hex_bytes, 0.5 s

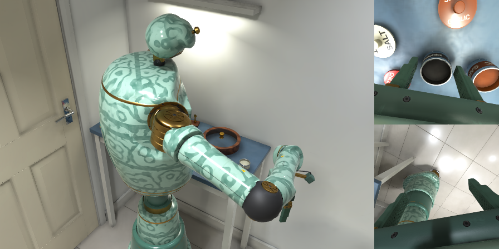R 325 827 761, 0 100 0, 17 0 -99, 110. L -209 1016 1532, -1 100 0, 85 0 53, 66. Base. Camera 1051, 1 55 83, 100 -3 0

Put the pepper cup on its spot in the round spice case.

8008008008008008000007FE802811800800800954800800800
